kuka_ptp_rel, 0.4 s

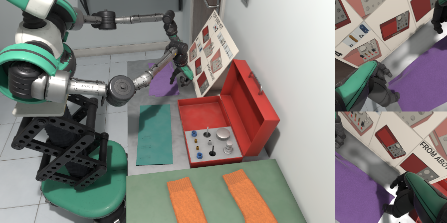R joints 73 0 -61 55 50 -87 43, 565 62 47, -47 5 -88, 88 10 -46, 29, tips 15 16 125, 15 77 125, 7 43 74, -10 41 65, -21 39 59. L joints 61 43 -46 77 63 -88 16, 558 280 47, -47 -4 -88, -88 12 46, 29, tips 15 -16 124, 15 -77 125, 6 -43 72, -10 -41 64, -21 -39 58. Torso joints 235. Base. Camera 430 -915 836, 6 71 -70, 99 -11 -3

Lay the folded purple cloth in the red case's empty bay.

R: PTP_REL {A1 -1.29, A2 2.72, A3 -1.03, A4 6.95, A5 2.31, A6 7.31, A7 -19.74}
R: GRIP(28.9)
R: SET_index({index_x -0.2, index_y -0.9, index_z 0.1})
R: SET_little({little_x -0.5, little_y -0.4, little_z 1.1})
L: PTP_REL {A1 -6.42, A2 6.14, A3 3.32, A4 12.14, A5 6.97, A6 6.50, A7 -18.39}
L: GRIP(29.2)
L: SET_ring({ring_x 0.0, ring_y 0.6, ring_z 1.1})
